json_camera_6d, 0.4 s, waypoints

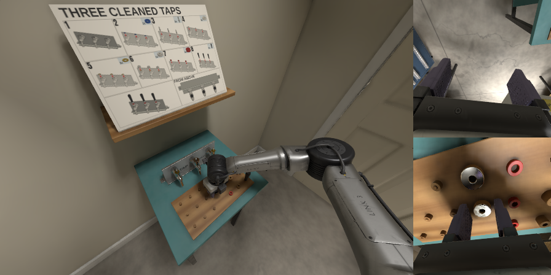R 38 234 614, 0 72 69, 80 -41 43, 39. L -398 187 166, 0 72 69, 95 -22 23, 94. Base. Head -19 44. Camera 1425, 0 -72 -69
{"right": {"position": [0.038, 0.234, 0.614], "rotation": [-0.597, -0.556, 0.579, 0.802, -0.412, 0.432], "gripper": 0.039}, "left": {"position": [-0.398, 0.187, 0.166], "rotation": [-0.324, -0.657, 0.681, 0.946, -0.225, 0.234], "gripper": 0.094}, "base": [0.000, 0.000, 0.000], "head": [-0.329, 0.767]}

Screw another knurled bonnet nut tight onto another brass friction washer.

{"right": {"position": [0.038, 0.239, 0.619], "rotation": [-0.594, -0.558, 0.580, 0.805, -0.410, 0.430], "gripper": 0.039}, "left": {"position": [-0.398, 0.187, 0.166], "rotation": [-0.324, -0.657, 0.681, 0.946, -0.225, 0.233], "gripper": 0.094}, "base": [0.000, 0.000, 0.000], "head": [-0.329, 0.767]}
